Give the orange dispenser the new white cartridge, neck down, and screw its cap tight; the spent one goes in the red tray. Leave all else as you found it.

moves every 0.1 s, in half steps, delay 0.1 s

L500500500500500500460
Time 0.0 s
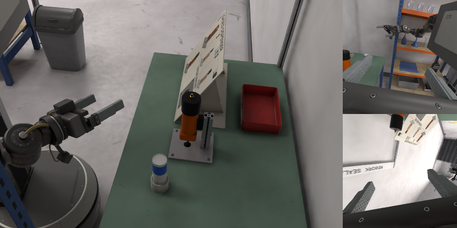C544 R465642406568507573431541560110e355642342 L442634544487507401401507513110e391637644

R503510508507498508500 L501504498502498501500
R507524521520496523500 L503510493504496502500
R516542545536494544500 L506518487505492503500
R521558568550490562500 L508522484507490503500
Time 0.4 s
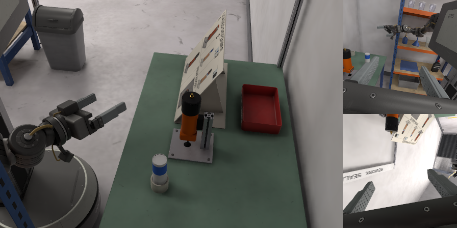C544 R466645409566507575427528562110e357643342 L443636543489508401401506512077e391637644

R522564588557486576500 L509526482509488504500
R519564600556484582500 L510528480510486503500
R514558604549482583500e581570548 L510530478510484503500
R508556608543480585500 L509530478511484505500
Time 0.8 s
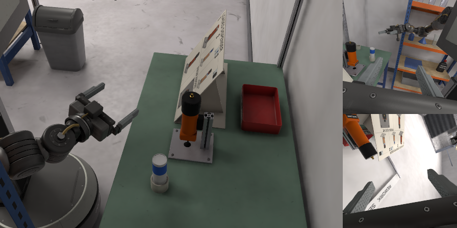C544 R470657426555509583423467554110e370652346 L445641539497514401400504504070e391638643

R504550611537480589500 L509530478511484505500
R499548613532480591500 L510532480512484503500
R495544613522480593500 L510532480512484503500
R488542612516480596500 L510532480511484505500
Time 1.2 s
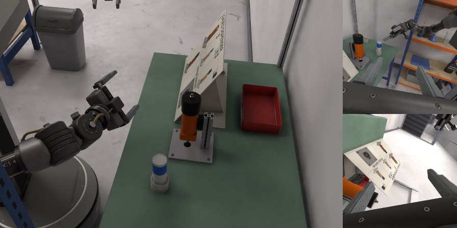C544 R471667448535514593454417530110e386664357 L447647535507522403400501493070e391640642

R486538604507482597500 L510530478511486505500
R483536596498486597500 L510532478511484505500
R482534583486490593500 L510530478512484503500
R484532570479494590500 L508532479512484503500
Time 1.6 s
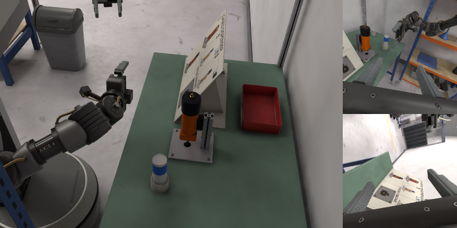C544 R468674468511526596512404525110e405668370 L449653530516529406402498482070e393643640

R486528557473500585500 L508530479512486503500
R486526547467506582500e583460544 L508532479511486505500
R492524536461512577500e583434526 L508530479511484505500
R498522523456516572500e585412517 L510530480512484503500
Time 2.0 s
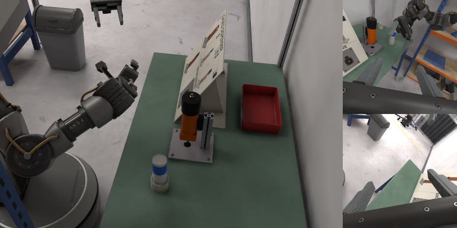C544 R465680479491544589562432540110e421664381 L450660526524537410404497473070e396647637

R503518512452524568500e583404518 L508530479512484503500
R506514505450530562500e575406525 L510532480511484505500
R512506499446536556500e567400528 L510530480511484505500
R518500495444542551500e567390537 L508530479511486505500
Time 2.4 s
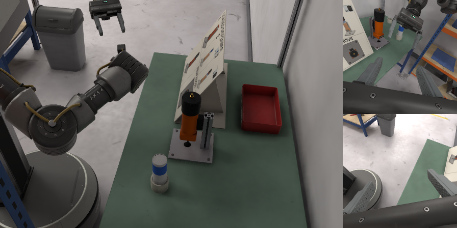C544 R466684482480564574589481541110e437646385 L452666522533544416408496462070e400651633

R523494489443548546500e561388543 L508530479512486503500
R526488488443552539500e553388547 L508532479512484503500
R530480488444558533500e546384553 L510532480512484503500
R533472487444564529500e538378560 L510532480511484505500
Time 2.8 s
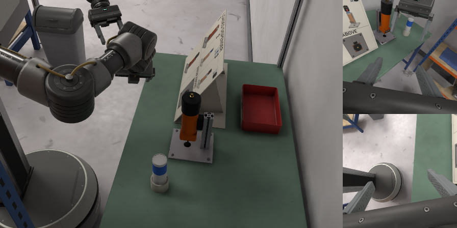C544 R470682480479582552598520509110e449625393 L454672518540551424412497452070e405655628

R534464490445570522500e532378567 L509530482511486505500
R532456493448572515500e521380572 L506528483511486505500
R531450500449578509500e512380581 L506526483511486505500
R528442507452582503500e504384593 L507522486510488503500
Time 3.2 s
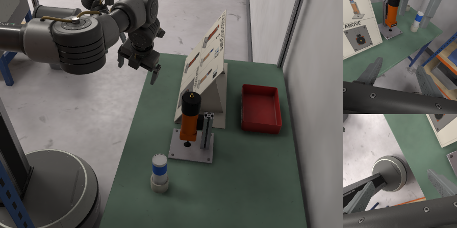C544 R477675478485595529585527455110e455602405 L456678515545558432417498444070e412658621

R523442513457582497500e494390595 L504520487508490502500
R515444520463578493500e488408594 L502516492505492503500
R510452520473564491500e483424581 L502512492504494502500
R503466517483546494500e486452557 L503510495504494502500
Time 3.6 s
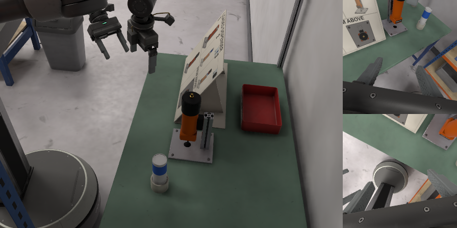C544 R481664481497600506548507413110e454580423 L457681512548561437421499438070e416660615

R502482510491526496500 L503508495504496502500
R500492504496512498500
hold
hold
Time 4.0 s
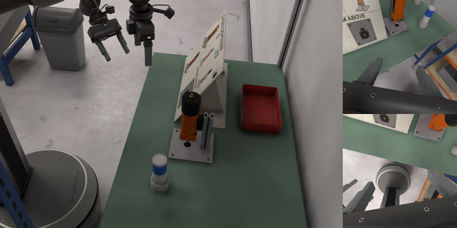C544 R481661483500600500533500406110e452574431 L457683511549563440423500437070e419660613

hold
hold
hold
B504500497
